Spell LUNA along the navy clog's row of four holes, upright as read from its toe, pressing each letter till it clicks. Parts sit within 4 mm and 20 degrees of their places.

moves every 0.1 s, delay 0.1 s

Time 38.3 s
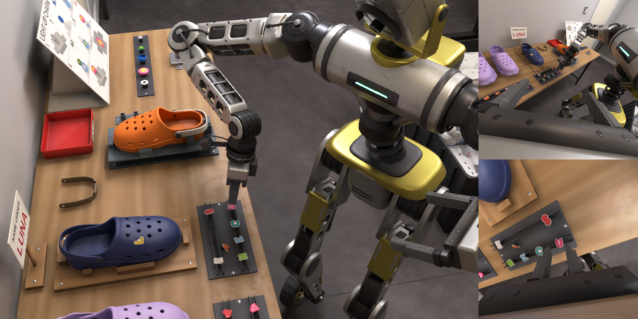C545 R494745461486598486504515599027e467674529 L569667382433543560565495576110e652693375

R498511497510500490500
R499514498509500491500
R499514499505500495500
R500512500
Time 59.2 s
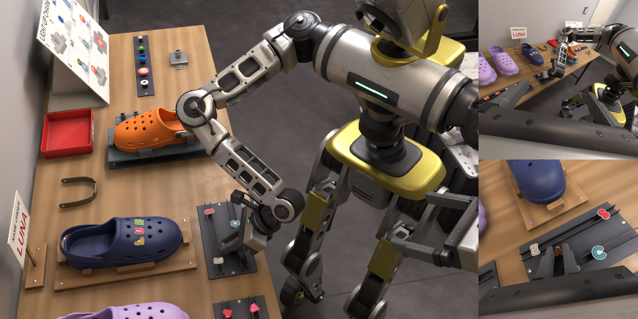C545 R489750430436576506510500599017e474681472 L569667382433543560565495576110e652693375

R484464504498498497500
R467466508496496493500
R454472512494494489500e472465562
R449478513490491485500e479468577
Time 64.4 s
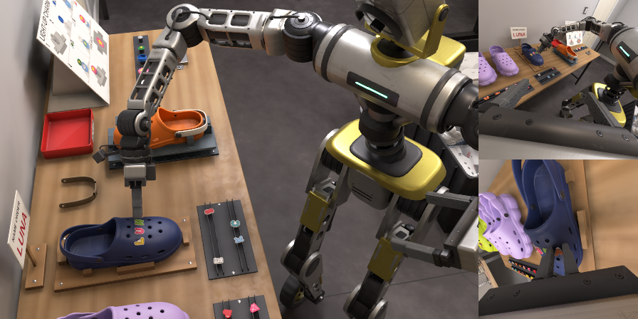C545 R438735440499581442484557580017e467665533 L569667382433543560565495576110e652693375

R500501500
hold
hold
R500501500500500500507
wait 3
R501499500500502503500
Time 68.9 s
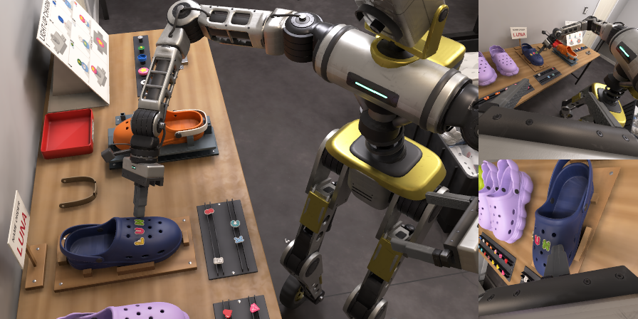C545 R439735440487580442431535563000e467663535 L569667382433543560565495576110e652693375

R500502499501493505500
R499503498500497502500
R499504497
R500505497
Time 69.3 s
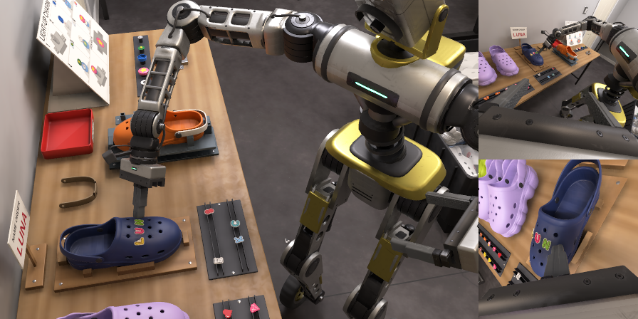C545 R438736439487580441425531558000e467663534 L569667382433543560565495576110e652693375

R500507496
R500508495
hold
hold
R501498503501500499528
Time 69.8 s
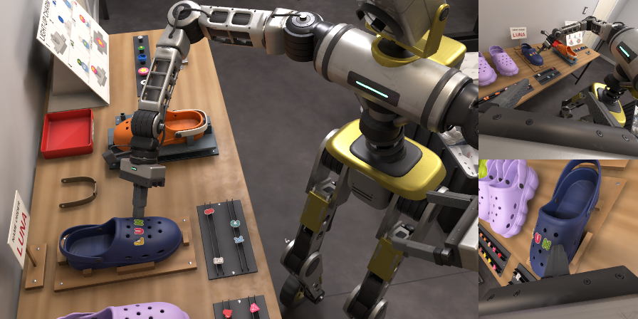C545 R438736439487580441425531558000e467663534 L569667382433543560565496576110e652693375

R503489509
R503482513
R503482513
R501490507
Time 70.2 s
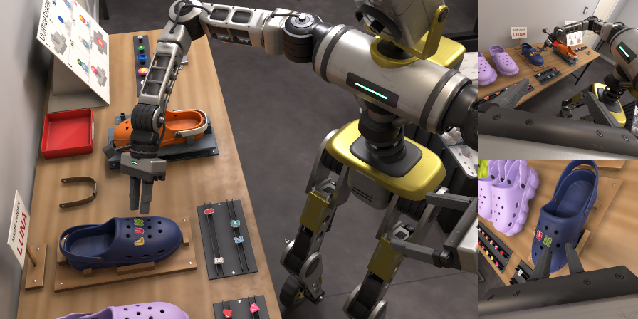C545 R439732442487580442425531558028e469662538 L569667382433543560565495576110e652693375

R500497502
hold
hold
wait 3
R501490504501502500494
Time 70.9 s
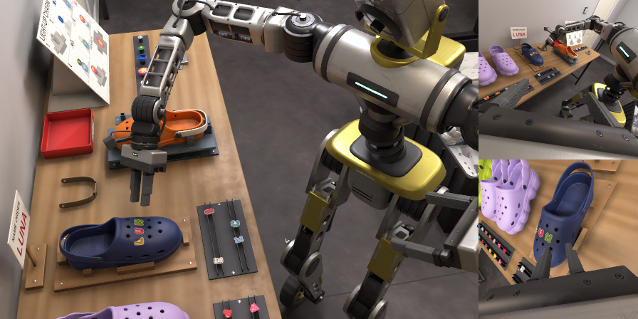C545 R440729444488580442425531559028e470661541 L569667382433543560565495576110e652693375

R503478507502505500500
R511466508504508499500
R521460506505509498500
R535467495506511498500
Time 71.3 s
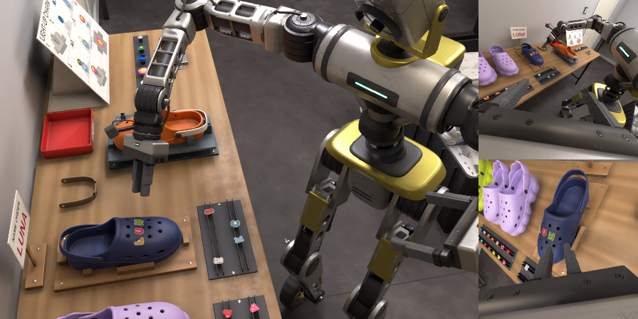C545 R443718447483583446431529566022e472658545 L569667382433543560565495576110e652693375

R547479484506511499500
R552487477506511499500e483493468 Le500500500
R551489477505512499500e481492459
R545491480504511500500e483493456
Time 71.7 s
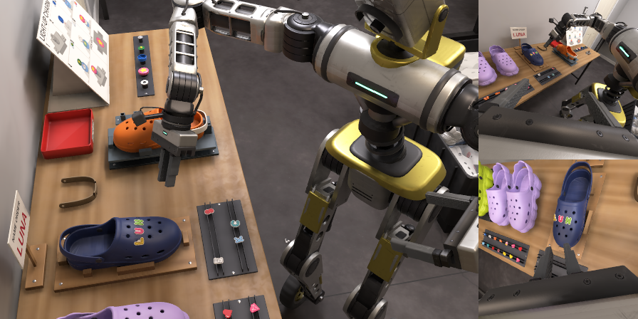C545 R460710442478587455441525577022e468657538 L569667382433543560565495576110e652693375

R537493483503509500500e487494458
R526495488502506500500e492494467
R517497492502504499500
R508498496
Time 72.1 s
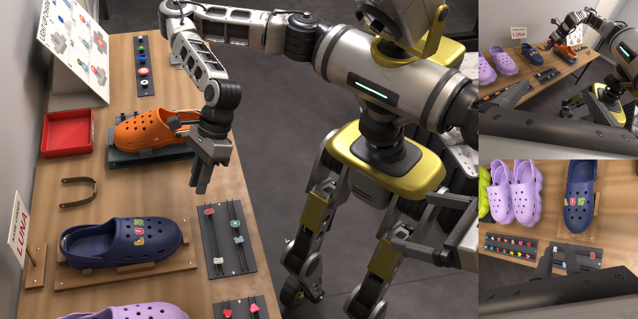C545 R477706434471588463452520586022e462653519 L569667382433543560565495576110e652693375

hold
R500500500500500500500
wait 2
B499500501
B491500507
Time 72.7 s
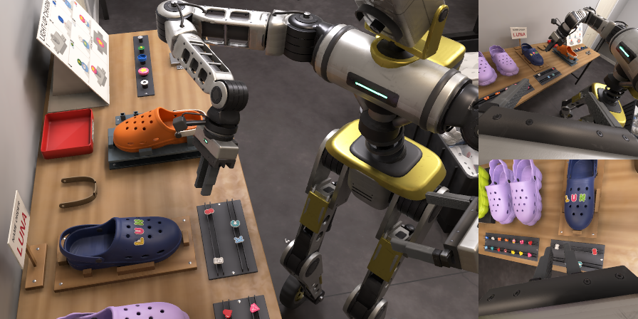C545 R478706433472589464454520586022e462653518 L569667382433543560565495576110e652693375

B476500517
B461499529
B450498538
L502499501 B446498541
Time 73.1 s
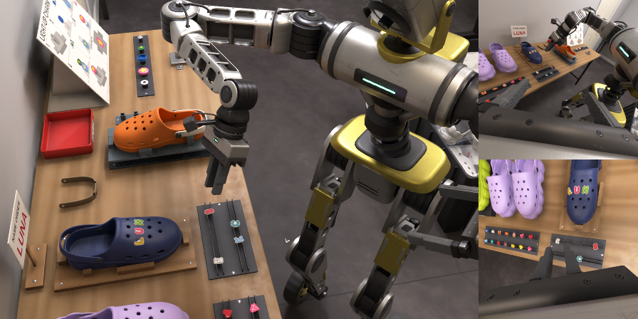C545 R489706435474589463448520583022e469653519 L583667390429543556560495580110e669693391

R500500500 B448498539
B457499533
B471499523
B487500509
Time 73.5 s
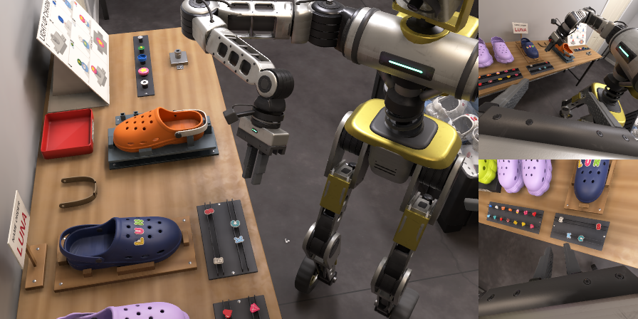C545 R508706441478589460439520577022e478653522 L607667406423543548551496586110e690693415

L497501498 B492500492
R498501499 B484500474
B471501457
R501498504 L501499504 B461502445
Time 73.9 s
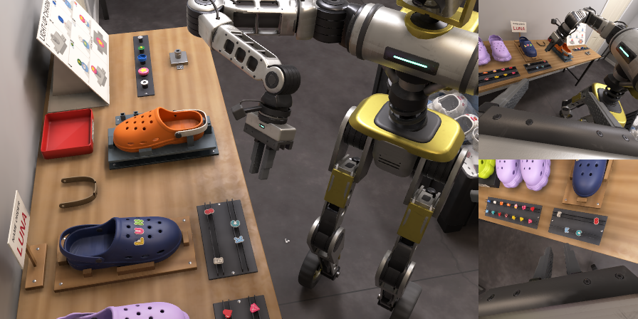C545 R508706447477589461441519579022e480653528 L606668409424542550553495585110e689693415

L500500501 B457502441
R500500500 B461502446
B470501459
B483501477
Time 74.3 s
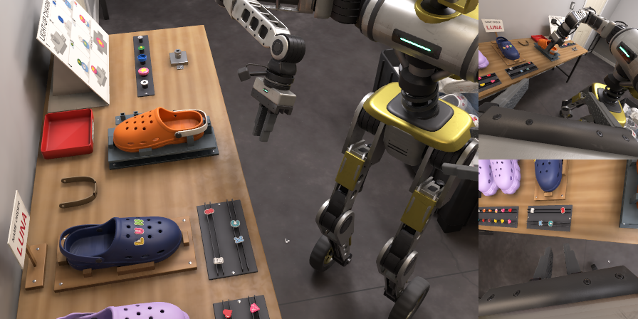C545 R512706481470589465457520588022e500653568 L601667426435543563568496573110e683693416

hold
R499501497 L500501498
R500501498
hold
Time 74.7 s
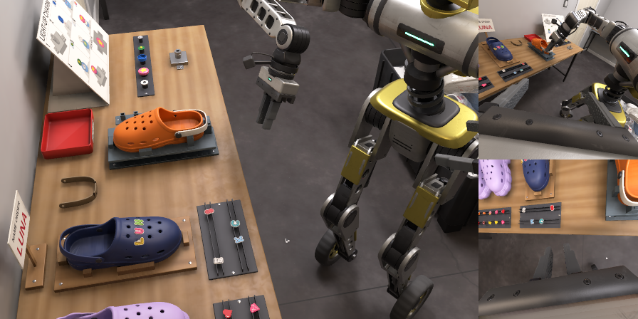C545 R513706485470589466459520589022e502653570 L600667428436543564569495572110e683693416

hold
hold
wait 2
R501501500
R502502501501498499500
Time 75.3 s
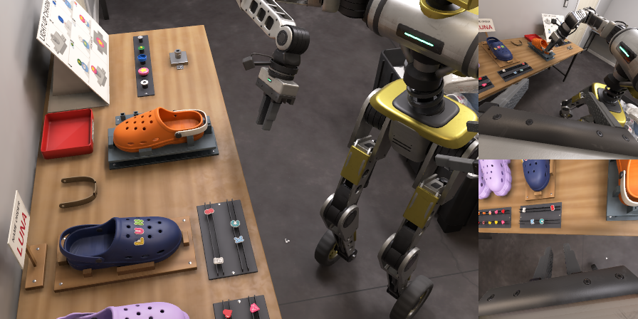C545 R513706485470589466459520589022e502653570 L600667428436543564569495572110e683693416

R503504502502497499500e500507500
R503506503502496499500e500511502
R505508504503495498500e500511502
R506508504504494498500e500511503
